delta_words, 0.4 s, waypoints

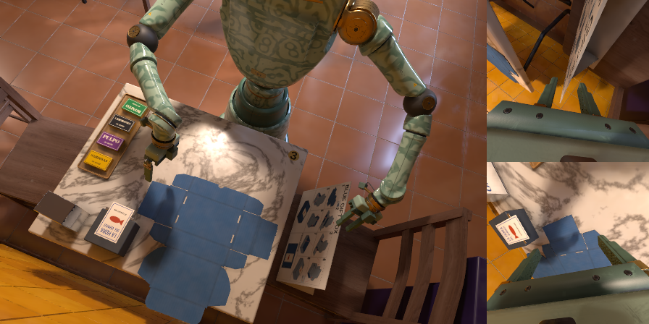R -187 965 392, -18 95 -26, 47 32 82, 110. L 457 1102 239, -54 73 -41, 84 44 -32, 40. Base. Camera 1857, 8 92 39, 100 -8 0

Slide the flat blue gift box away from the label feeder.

R left 1 down 17 tipaway 0 close 36 L left 29 up 53 away 22 tipnear 2 cw 12 tipright 10 B500500500
